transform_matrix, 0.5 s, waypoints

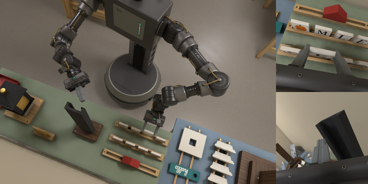R 665 99 357, 59 81 3, 78 -55 -31, 0. L 555 430 97, 64 13 -75, 20 -98 1, 57. Base. Camera 857 448 1227, -38 -16 -91, -54 84 7
right matrix: 0.235 0.775 0.586 0.665 -0.209 -0.549 0.810 0.099 0.949 -0.313 0.033 0.357; gripper: 0.000
left matrix: 0.738 0.202 0.644 0.555 0.157 -0.979 0.128 0.430 0.657 0.007 -0.754 0.097; gripper: 0.057
base: 0.000 0.000 0.000

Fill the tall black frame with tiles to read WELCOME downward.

right matrix: 0.236 0.775 0.586 0.665 -0.209 -0.549 0.809 0.098 0.949 -0.313 0.033 0.357
left matrix: 0.737 0.213 0.641 0.581 0.164 -0.977 0.136 0.373 0.655 0.004 -0.755 0.213; gripper: 0.047
base: 0.000 0.000 0.001
